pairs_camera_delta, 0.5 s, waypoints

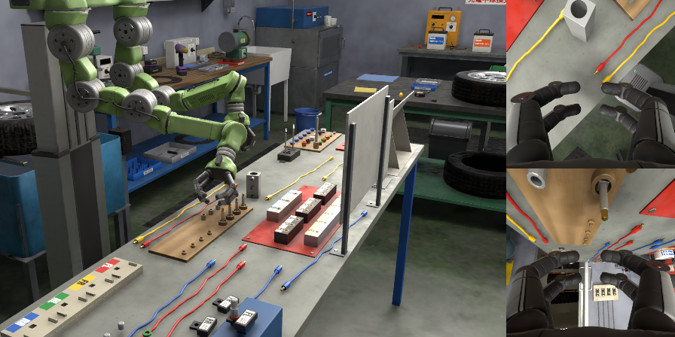R -123 99 1568, -22 84 -50, 96 10 -26, 27, tips 18 -22 131, 18 21 131, -18 21 131, -18 -21 131. L -54 -61 1958, 6 99 9, -97 8 -24, 27, tips 18 21 131, 18 -22 131, -18 -22 131, -18 22 131. Base. Camera 720, 1 -94 -34

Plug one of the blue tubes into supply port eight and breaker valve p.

R: position x=+1 y=+1 z=+0 rotation rx=+0.1 ry=+0.0 rz=+0.0 thumb thumb_x=+0 thumb_y=+0 thumb_z=+0 index index_x=+0 index_y=+0 index_z=+0 middle middle_x=+0 middle_y=+0 middle_z=+0 ring ring_x=+0 ring_y=+0 ring_z=+0 | L: position x=+1 y=+1 z=-1 rotation rx=+0.1 ry=+0.0 rz=+0.0 grip=+1 thumb thumb_x=+0 thumb_y=+0 thumb_z=-1 index index_x=+0 index_y=+0 index_z=+0 middle middle_x=+0 middle_y=+0 middle_z=+0 ring ring_x=+0 ring_y=+0 ring_z=+0 | base forward=+115 left=-52 turn_left=-3.7
